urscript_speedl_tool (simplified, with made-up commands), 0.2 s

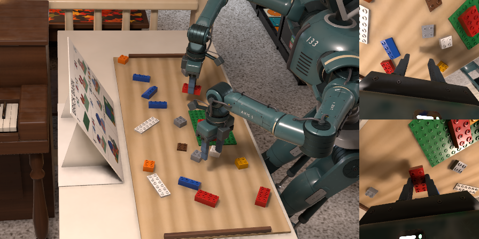R 142 1105 1706, 0 100 0, -17 0 -99, 30. L 196 1103 1355, 1 100 1, 76 -2 65, 48. Base. Camera 1189, 5 59 81, 100 -9 0

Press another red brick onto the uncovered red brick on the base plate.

right: speedl(in_tool([0.147, 0.227, 0.000, 0.02, -0.01, -0.69]), a=5)
right: rq_move(255)
left: speedl(in_tool([-0.169, -0.194, 0.009, 0.01, -0.03, -0.84]), a=5)
left: rq_move(143)
set_base([0.000, 0.000, 0.00])
